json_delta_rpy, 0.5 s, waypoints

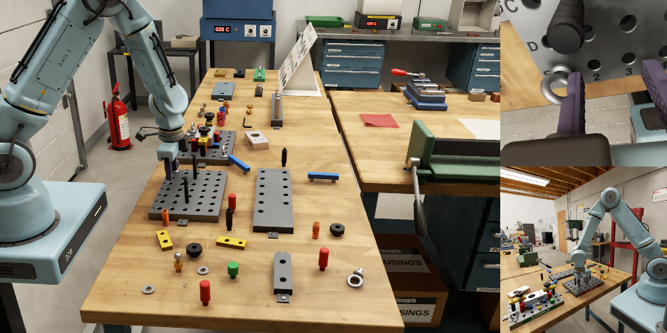R 358 271 39, 1 0 -100, -2 -100 0, 47. Base. Camera 617 -812 600, -4 89 -45, 100 5 2

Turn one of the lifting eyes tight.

{"arm": {"position": {"x": -16.0, "y": 24.3, "z": -0.9}, "rotation": {"roll": -0.1, "pitch": 0.1, "yaw": 0.1}}, "base": {"forward": 0.0, "left": 0.1, "turn_left": 0.0}}
